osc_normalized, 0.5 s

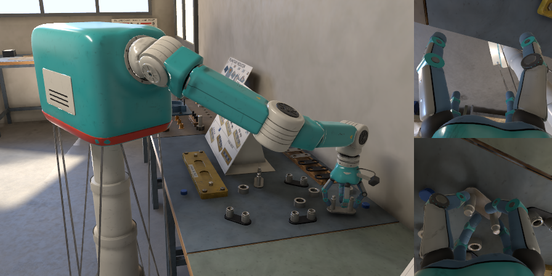R 437 -578 35, -2 -1 -100, -59 81 1, 59, tips 0 -35 123, 13 0 117, 0 37 123, -13 0 117. L 324 228 142, -1 0 -100, 50 -87 -1, 126, tips 0 73 123, 73 0 123, 0 -73 123, -73 0 123. Base. Camera -523 -1038 597, 64 69 -34, 74 -68 -1

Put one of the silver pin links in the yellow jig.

[-0.001, -0.003, 0.117, 0.000, 0.000, 0.000, 0.31, 0.000, 0.000, 0.000, 0.000, 0.000, 0.000, 0.000, 0.000, 0.000, 0.000, 0.000, 0.000, 0.000, 0.000, 0.000, 0.000, 0.000, 0.000, -1.00, 0.000, 0.000, 0.000, 0.000, 0.000, 0.000, 0.000, 0.000, 0.000, 0.000, 0.000, 0.000, 0.000, 0.000, 0.000]
